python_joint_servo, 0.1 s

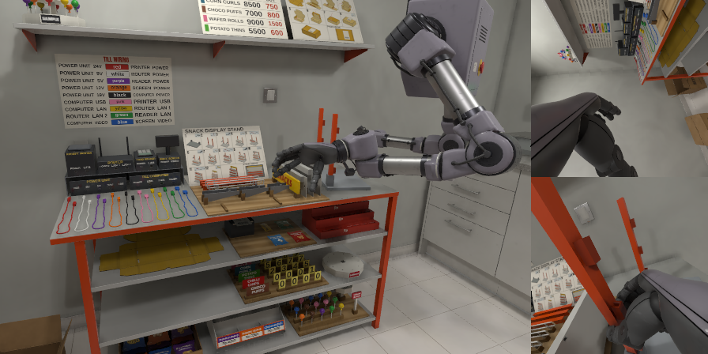R joints -14 13 105 15 -28 66, 490 -301 176, 56 61 -56, 72 -69 -3, 30, tips 15 24 125, 22 69 125, 5 69 125, -11 40 65, -27 38 59. L joints -48 11 128 -70 -54 31, 235 435 275, 5 86 -51, -98 -6 -21, 96, tips 15 12 123, 26 -105 124, 5 -106 125, -16 -106 122, -40 -102 103. Torso joints 637. Base. Camera -248 1195 555, 58 -76 -29, -79 -61 2
right.servo_j([-0.250, 0.233, 1.829, 0.268, -0.487, 1.159])
right.gripper.move(0.030)
right.move_thumb(0.015, 0.024, 0.125)
right.move_index(0.022, 0.069, 0.125)
right.move_middle(0.005, 0.069, 0.125)
right.move_ring(-0.011, 0.040, 0.065)
right.move_little(-0.027, 0.038, 0.059)
left.servo_j([-0.835, 0.193, 2.233, -1.216, -0.951, 0.542])
left.gripper.move(0.096)
left.move_thumb(0.015, 0.012, 0.123)
left.move_index(0.026, -0.105, 0.124)
left.move_middle(0.005, -0.106, 0.125)
left.move_ring(-0.016, -0.106, 0.122)
left.move_little(-0.040, -0.102, 0.103)
torso.move(0.637)
base.move(0.000, 0.000, 0.000)

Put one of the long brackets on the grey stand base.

right.servo_j([-0.263, 0.250, 1.845, 0.268, -0.488, 1.176])
right.gripper.move(0.031)
right.move_index(0.023, 0.068, 0.125)
right.move_middle(0.005, 0.070, 0.125)
left.servo_j([-0.836, 0.192, 2.232, -1.218, -0.949, 0.544])
